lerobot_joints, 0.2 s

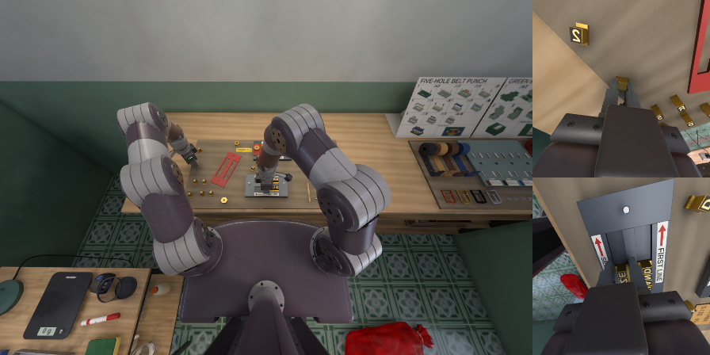R joints -33 27 45 92 1 16 -58, 351 -1 43, 0 0 -100, 100 0 0, 28. L joints 23 52 22 73 0 32 -72, 488 368 32, 0 0 -100, -75 -66 0, 15. Torso joints 737. Base. Head 0 62. Camera 8 2 794, 47 0 -88, 0 -100 0
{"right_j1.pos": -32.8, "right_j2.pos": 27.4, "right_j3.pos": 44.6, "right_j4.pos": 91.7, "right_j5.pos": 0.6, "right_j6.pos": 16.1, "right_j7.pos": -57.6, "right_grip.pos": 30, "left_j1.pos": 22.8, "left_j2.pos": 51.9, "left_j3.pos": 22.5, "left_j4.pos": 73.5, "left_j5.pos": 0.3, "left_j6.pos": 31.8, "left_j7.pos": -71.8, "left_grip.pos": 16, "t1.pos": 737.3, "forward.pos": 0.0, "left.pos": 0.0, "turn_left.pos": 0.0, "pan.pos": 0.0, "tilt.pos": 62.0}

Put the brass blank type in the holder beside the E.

{"right_j1.pos": -32.8, "right_j2.pos": 26.4, "right_j3.pos": 44.4, "right_j4.pos": 92.3, "right_j5.pos": 0.5, "right_j6.pos": 16.7, "right_j7.pos": -57.5, "right_grip.pos": 30, "left_j1.pos": 22.8, "left_j2.pos": 50.7, "left_j3.pos": 22.4, "left_j4.pos": 74.2, "left_j5.pos": 0.3, "left_j6.pos": 32.4, "left_j7.pos": -71.7, "left_grip.pos": 10, "t1.pos": 737.5, "forward.pos": 0.0, "left.pos": -0.1, "turn_left.pos": 0.0, "pan.pos": 0.1, "tilt.pos": 61.9}
